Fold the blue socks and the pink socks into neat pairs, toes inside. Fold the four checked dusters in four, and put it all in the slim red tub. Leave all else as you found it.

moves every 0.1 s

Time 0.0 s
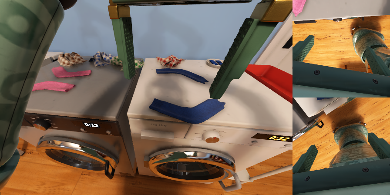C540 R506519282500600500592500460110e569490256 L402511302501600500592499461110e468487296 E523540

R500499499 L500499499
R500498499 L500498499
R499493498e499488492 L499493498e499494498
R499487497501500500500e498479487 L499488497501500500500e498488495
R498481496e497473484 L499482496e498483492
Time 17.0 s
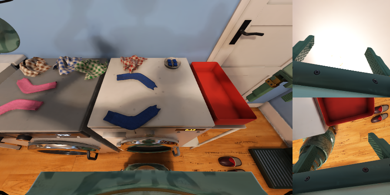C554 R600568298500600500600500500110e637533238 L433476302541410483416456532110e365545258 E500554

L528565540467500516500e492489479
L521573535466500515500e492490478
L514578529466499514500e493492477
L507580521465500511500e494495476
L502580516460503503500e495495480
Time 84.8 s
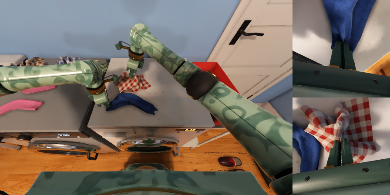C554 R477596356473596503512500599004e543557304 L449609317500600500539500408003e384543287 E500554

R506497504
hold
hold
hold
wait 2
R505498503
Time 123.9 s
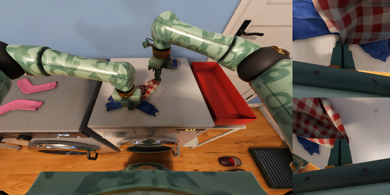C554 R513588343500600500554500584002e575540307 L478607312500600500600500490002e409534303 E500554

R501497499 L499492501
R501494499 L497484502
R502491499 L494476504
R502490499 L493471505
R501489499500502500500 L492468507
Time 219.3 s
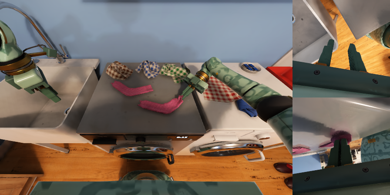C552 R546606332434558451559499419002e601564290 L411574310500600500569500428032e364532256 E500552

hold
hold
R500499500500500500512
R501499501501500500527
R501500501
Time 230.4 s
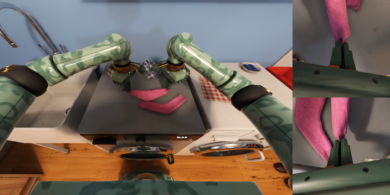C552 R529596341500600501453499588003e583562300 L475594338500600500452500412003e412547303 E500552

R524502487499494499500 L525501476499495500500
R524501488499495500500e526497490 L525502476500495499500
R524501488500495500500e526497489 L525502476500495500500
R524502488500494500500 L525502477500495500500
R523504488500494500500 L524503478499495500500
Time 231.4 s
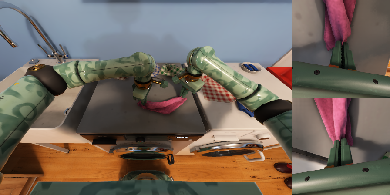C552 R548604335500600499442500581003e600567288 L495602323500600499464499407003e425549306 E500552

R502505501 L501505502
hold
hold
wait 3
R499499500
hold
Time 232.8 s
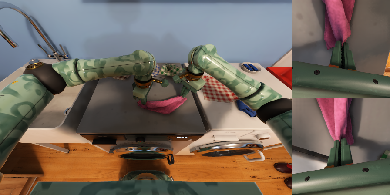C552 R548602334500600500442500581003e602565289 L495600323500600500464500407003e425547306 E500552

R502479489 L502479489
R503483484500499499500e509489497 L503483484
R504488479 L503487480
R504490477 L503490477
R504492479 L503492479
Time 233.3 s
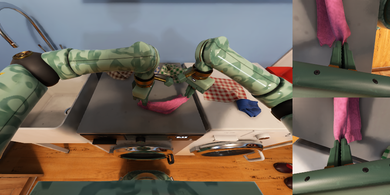C551 R550593325500600501441500581003e607559287 L497591315500600500464500407003e425540307 E500552

R503493483 L503493483
R502495487 L502494487e502498501
R502496491 L502496491
R501498495 L501498495
hold
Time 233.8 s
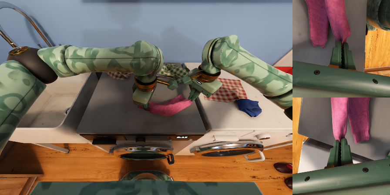C552 R551590319500600500441500581003e611556285 L498588308500600500464500407003e426537307 E500552

hold
hold
hold
hold
hold
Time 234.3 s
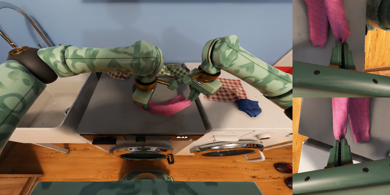C552 R551590319500600500441500581003e611556285 L498588308500600500464500407003e426537307 E500552

hold
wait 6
R500504501 L500504501
R501509504 L500509504
R500511510 L499511509
R498510515 L498510515
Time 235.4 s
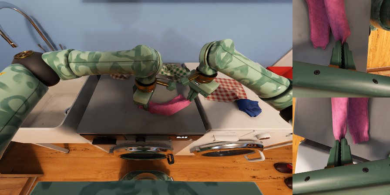C552 R551594322500600500441500581003e610558285 L498592311500600500464499407003e426540307 E500552

R497508518 L497509518
R497507519 L497508519
R497509518 L497509518
R497512517e487515503 L497512517
R497514516 L497514516
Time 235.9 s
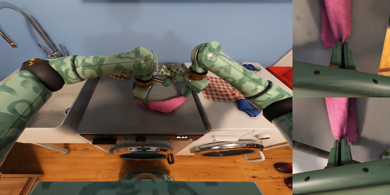C552 R549600332500600499441501581003e604563288 L496598321500600499464499407003e425545307 E500552

R497515514 L498515514
R498514511 L498514511
R499512508 L499513508501499499500
R499509506501500501500 L499509505
R499506503 L499506503
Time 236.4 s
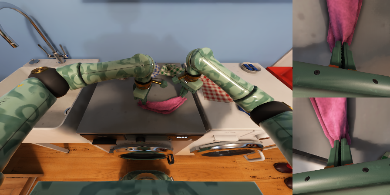C552 R548606337500600500441500581003e599569288 L495604326500600500464500407003e426551306 E500552

hold
R500500500 L500501500
hold
hold
R500503498 L500502499
R501506497 L500505498
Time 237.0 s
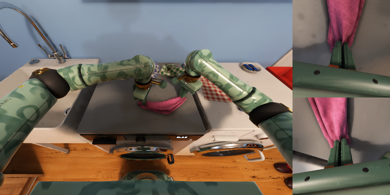C552 R548608337500600500441500581003e599571288 L495606326501600500464500407003e426552306 E500552

R501507497 L500507498
R501506497500500500510 L500507498500500500510
R501504498500500500506 L500504498500500500506
hold
R500500499 L500500499
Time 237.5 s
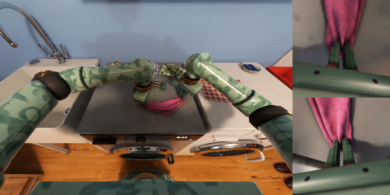C552 R549610336500600500441500581008e599573287 L495608326501600500464500407008e426554305 E500552

R500500499500500500511 L500500500500500500510
hold
R500499500
L500499499
hold
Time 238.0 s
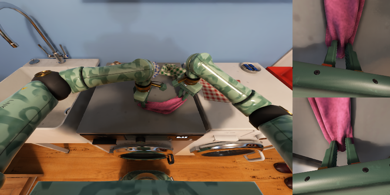C552 R549610336500600500441500581019e599572287 L495608326501600500464500407018e426554305 E500552

hold
hold
hold
hold
hold
hold
hold
hold
hold
hold
hold
hold
hold
hold
hold
hold
hold
hold
hold
hold
hold
hold
hold
hold
hold
hold
hold
hold
hold
hold
hold
hold
hold
hold
hold
hold
hold
hold
hold
hold
hold
hold
hold
hold
hold
R500499499500500500510 L500499500500500500509
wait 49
R500497500500500499503 L499497499500500500503
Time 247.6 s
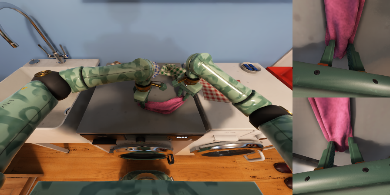C552 R549610336500600500441500581029e599572287 L495608326501600500464500407027e426554305 E500552

R501487499500500499503 L497487499
R503477498500500500500 L494477500
R504476498 L486474498500496501500
R504481499 L477476497500490501500
R503486500 L470479496500487500500
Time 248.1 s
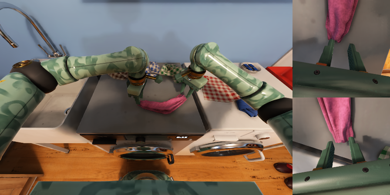C552 R550601336500600500442500581032e602565289 L489598325500600500471500404030e420546305 E500552

R503489499 L468482496500486500500e470487492
R504491499 L467483496499485500500
R504492499 L467483496499484501500
R504492499 L466483496499484501500
R504491500 L467484496500484501500
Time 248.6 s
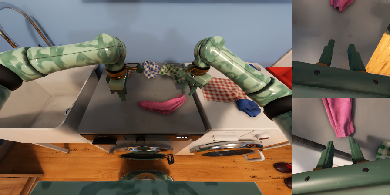C552 R553596336500600500442500581032e604562289 L470588323500600500501500400030e404538300 E500552

R503491499500501500500e502497501 L467484495500485500500
R502491499500502500500 L466484495500485500500
R501493500500505500500 L465488496499486501500
R499494500500509500500 L464491496499487501500
R498495499500510500500 L464493496500487500500
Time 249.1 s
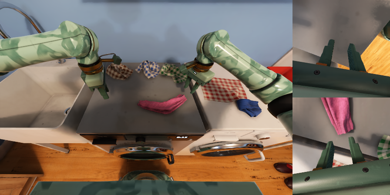C552 R553592336500600500448500585032e605558289 L454582321500600500525500403030e388532290 E500552

R498495499500510500500 L463493496500487500500
R498495499500511500500 L463492495500487501500
R497495500500511500500 L464492495499487501500
R497495500500511500500 L464493496499487500500
R498495500500511500500 L463493496500487500500
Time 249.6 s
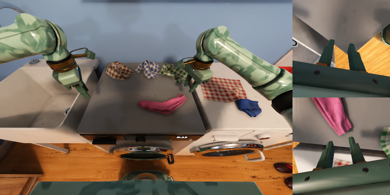C552 R552590336500600500468500595032e605555290 L432578319501600500550499413030e376530276 E500552

R498495499500510500500 L463493496500487501500
R498495499499509500500 L466493495500488501500
R499496500500506500500 L479496497500492501500
hold
L500499500
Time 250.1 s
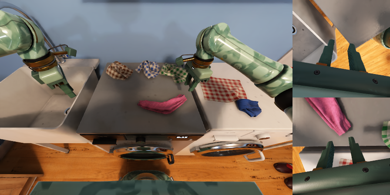C552 R551588336500600500478500598032e605552291 L421576317500600500562500421030e370530267 E500552

hold
R500500499
hold
R495500498500502500500
R487499497500505498500
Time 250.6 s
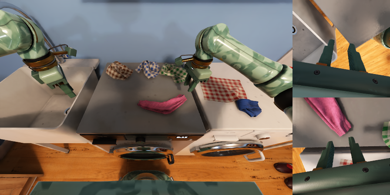C552 R550588335501600500480500598032e605552291 L421576317500600500562500421030e369530267 E500552

R477499495500507496500
R468499493499510495500e476490517
R463500492499512494503e471489519
R462500491500512494500e468486519
R462500491500512494500e467484517
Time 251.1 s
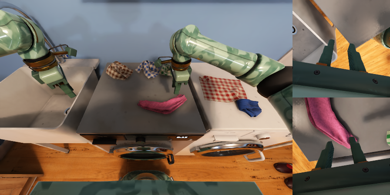C552 R532588332511599499500501600035e592546300 L421576317500600500562500421030e370530267 E500552

R463499491499512494500e465484515
R463500492499512494503e461485514
R463502492500511493500e458486512
R463506493499508490500e451487510
R465512494498505487500e444491507
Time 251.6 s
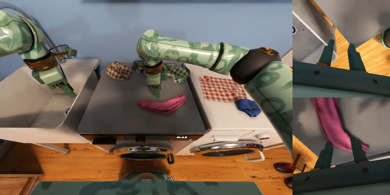C552 R512591328526596494519501598038e570538307 L421576317500600500561500421030e370530267 E500552

R466517495497503485500e437496503
R467519496497502484500e434500497
R467519496497501484500e431504490
R468519495497501484500e429510482
R479519495498501488500
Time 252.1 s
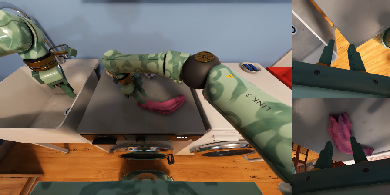C552 R495600326553584487523501597038e534539304 L421576317500600500562500421030e370530267 E500552

R498520496
R509519497500500499500
R507515498
R502512499
R499509500
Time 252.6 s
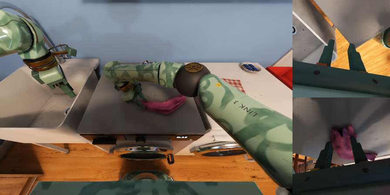C552 R497609325555582487523500597038e530545302 L421576317500600500561500421030e370530267 E500552

R500506500
R501504500
R501504499
hold
hold
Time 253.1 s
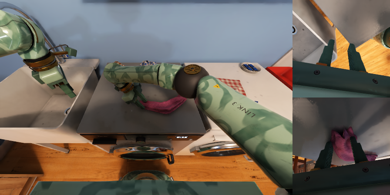C551 R497610326555582487523499597038e530546302 L421576317500600500561500421030e370530267 E500552

R501499500
R502495500500500501497
R503496502502500500500
R503499502504500499500
R501504501
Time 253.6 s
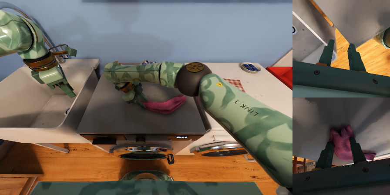C551 R498609326556582490523496597035e531545302 L421576317500600500561500421030e370530267 E500552

R500506500
R500505499
hold
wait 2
R500503499500500500492
hold
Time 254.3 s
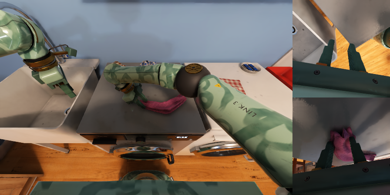C551 R498610326556582491523495597035e530546302 L421576317500600500561500421030e370530267 E500552

R500503500500500501500
hold
hold
hold
hold
hold
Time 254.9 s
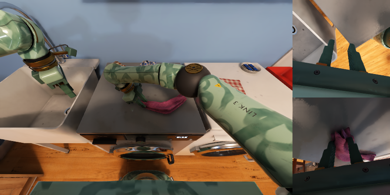C551 R498610327556582491523495597027e531546302 L421576317500600500561500421030e370530267 E500552

R501503499500500500490
hold
R500502499499500501491
R500502499499500501500
R501502498500500500495
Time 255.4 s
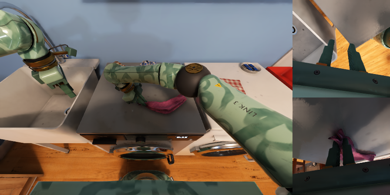C551 R498610327556582491523495597004e531546302 L421576317500600500561500421030e370530267 E500552

R500502498500500500500
hold
hold
R501498499500500505500
R501493499500500509500
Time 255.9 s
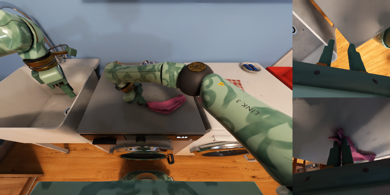C552 R498609326553585491523496597004e533545303 L421576317500600500562500421030e370530267 E500552

R503488499500500513500
R503484499500500516500e541498509
R504484499501499518500
R506487499502498518500
R507489498503497517500
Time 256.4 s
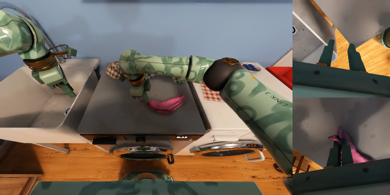C552 R500602326525597495521500598004e553545307 L421576317500600500561500421030e370530267 E500552

R508490498503497517500
R508491497503497518500
R508491497503497518500
R508493498502497517500
R509496498501496517500
